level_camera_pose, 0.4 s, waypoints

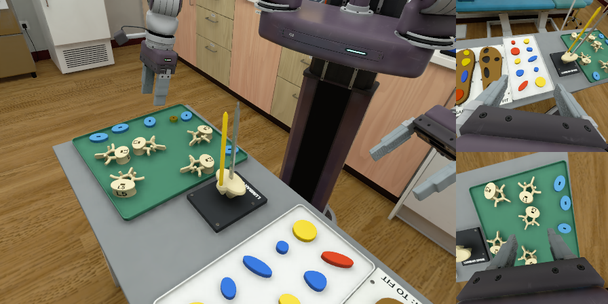R -169 364 665, -18 97 -13, -60 0 80, 62. L 312 316 360, -72 66 -24, -27 5 96, 94. Base. Camera 532, 4 63 77, 100 -6 0
R458591416482597487440500580062 L578579340428566476473505596094 B500500500

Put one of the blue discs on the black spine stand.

R443596417468595498492499600062 L578579340428565476473505596094
